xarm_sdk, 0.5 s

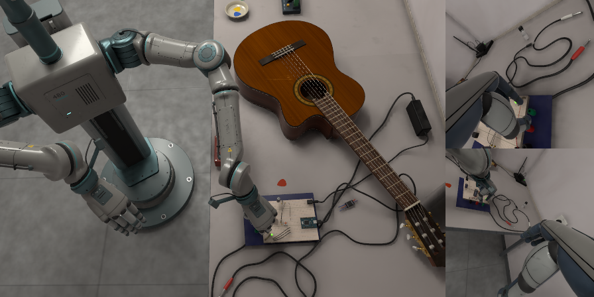R 535 0 998, 0 0 -100, 92 38 0, 93, tips 15 -10 122, 21 103 119, 4 105 123, -13 105 119, -28 101 98. L 704 294 815, -1 1 -100, -98 -19 0, 9, tips 15 -28 122, 15 -67 123, 6 -36 87, -9 -31 78, -18 -32 70. Camera 930 148 1872, -43 15 -89, 48 87 -8
right.set_servo_cartesian([534.9, -0.1, 998.5, 179.9, 0.0, 112.6])
right.set_gripper_position(850)
right.move_thumb(14.8, -9.7, 122.0)
right.move_index(21.3, 103.4, 119.1)
right.move_middle(3.9, 105.1, 122.9)
right.move_ring(-12.6, 105.4, 119.5)
right.move_little(-28.4, 101.5, 98.4)
left.set_servo_cartesian([704.2, 294.1, 815.2, 179.8, 0.4, -78.9])
left.set_gripper_position(79)
left.move_thumb(15.1, -27.8, 122.1)
left.move_index(15.3, -66.6, 122.7)
left.move_middle(6.4, -36.4, 86.7)
left.move_ring(-8.6, -31.3, 77.9)
left.move_little(-18.2, -31.9, 70.4)

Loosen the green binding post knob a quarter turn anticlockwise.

right.set_servo_cartesian([535.0, -0.2, 998.5, 179.9, 0.0, 112.6])
left.set_servo_cartesian([704.0, 294.3, 794.4, 179.8, 0.4, -78.9])
left.set_gripper_position(76)
left.move_thumb(15.3, -27.8, 122.1)
left.move_index(15.3, -66.9, 122.7)
left.move_middle(6.6, -35.9, 86.8)
left.move_ring(-8.7, -31.3, 77.5)
left.move_little(-17.5, -32.1, 70.9)
